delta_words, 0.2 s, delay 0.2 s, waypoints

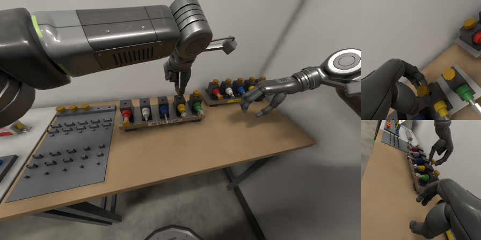R 271 266 315, -27 96 -7, -94 -25 22, 40, tips 15 19 125, 23 74 125, 6 75 125, -10 40 66, -21 39 60. L 16 239 377, 0 100 0, 16 0 -99, 18, tips 15 -30 124, 24 -63 125, 6 -63 125, -10 -43 56, -22 -42 51. Base. Head -15 31. Camera 362, 5 72 69, 100 -7 0

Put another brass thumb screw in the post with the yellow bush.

R right 0 cw 1 open 1t500500500i500500500m500500500r501500500l500500500 L down 3 tipaway 1 close 15t501485496i499508498m500507498r500500500l501501501 B500501500 E504500
